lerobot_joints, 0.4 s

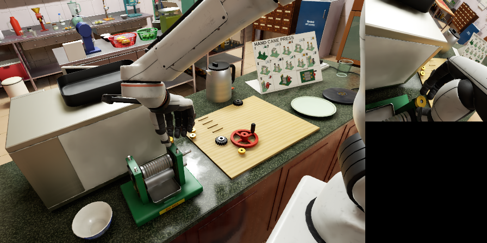R joints -20 10 117 -64 70 89, 556 42 187, -2 -2 -100, 44 -90 0, 28, tips 20 41 177, 30 90 178, 6 90 177, -18 92 173, -39 94 156. Torso joints 507. Base. Camera 124 412 626, 58 -59 -56, -75 -66 -9
{"j1.pos": -20.2, "j2.pos": 9.6, "j3.pos": 116.7, "j4.pos": -63.7, "j5.pos": 70.2, "j6.pos": 89.3, "grip.pos": 21, "thumb_x.pos": 20.0, "thumb_y.pos": 40.6, "thumb_z.pos": 176.6, "index_x.pos": 29.9, "index_y.pos": 90.1, "index_z.pos": 177.9, "middle_x.pos": 5.8, "middle_y.pos": 90.3, "middle_z.pos": 177.3, "ring_x.pos": -17.7, "ring_y.pos": 91.7, "ring_z.pos": 172.7, "little_x.pos": -38.9, "little_y.pos": 94.2, "little_z.pos": 155.5, "t1.pos": 507.1, "forward.pos": 0.0, "left.pos": 0.0, "turn_left.pos": 0.0}

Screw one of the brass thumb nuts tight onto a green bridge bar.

{"j1.pos": -19.9, "j2.pos": 7.1, "j3.pos": 119.7, "j4.pos": -63.5, "j5.pos": 62.6, "j6.pos": 86.0, "grip.pos": 19, "thumb_x.pos": 21.5, "thumb_y.pos": 42.6, "thumb_z.pos": 176.6, "index_x.pos": 30.1, "index_y.pos": 89.6, "index_z.pos": 177.5, "middle_x.pos": 5.8, "middle_y.pos": 90.3, "middle_z.pos": 178.3, "ring_x.pos": -17.7, "ring_y.pos": 90.9, "ring_z.pos": 172.7, "little_x.pos": -38.9, "little_y.pos": 94.2, "little_z.pos": 155.5, "t1.pos": 507.0, "forward.pos": 0.1, "left.pos": -0.2, "turn_left.pos": 0.0}
